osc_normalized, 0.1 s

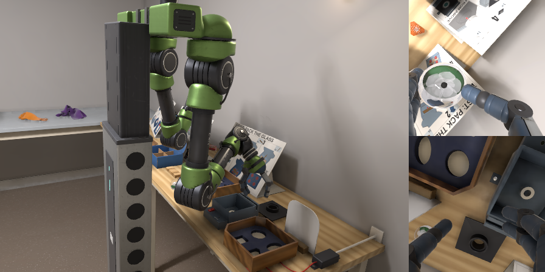R 361 -162 142, 9 -15 -98, -49 85 -18, 66, tips 0 -42 145, 12 41 146, -12 41 147. L 478 452 382, 40 24 -89, 63 63 45, 48, tips 0 -10 133, 12 -75 146, -12 -75 146. Base. Camera -377 -1059 714, 46 84 -29, 89 -46 6

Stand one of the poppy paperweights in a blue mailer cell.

[-0.003, 0.003, 0.002, 0.000, 0.000, 0.000, -0.05, 0.000, 0.000, 0.000, 0.000, 0.000, 0.000, 0.000, 0.000, 0.000, -0.002, 0.002, 0.000, 0.000, 0.000, 0.000, 0.47, 0.000, 0.000, 0.000, 0.000, 0.000, 0.000, 0.000, 0.000, 0.000, -0.005, 0.046, 0.084]
